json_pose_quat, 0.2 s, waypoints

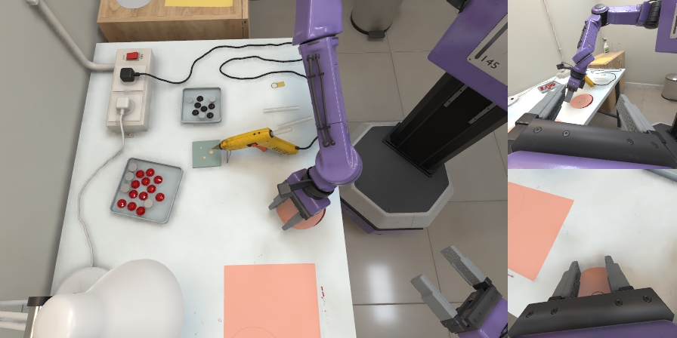R 604 -173 35, 54 -14 -83, -24 -97 0, 47. L 515 104 179, -21 -98 -7, -91 22 -35, 94. Camera 758 -107 779, -24 -25 -94, -69 72 -1
{"right": {"position": [0.604, -0.173, 0.035], "rotation": [0.037, 0.950, -0.115, 0.289], "gripper": 0.047}, "left": {"position": [0.515, 0.104, 0.179], "rotation": [0.444, 0.351, -0.641, 0.518], "gripper": 0.094}}

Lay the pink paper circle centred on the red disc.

{"right": {"position": [0.588, -0.164, 0.085], "rotation": [0.035, 0.951, -0.116, 0.285], "gripper": 0.082}, "left": {"position": [0.514, 0.104, 0.179]}}
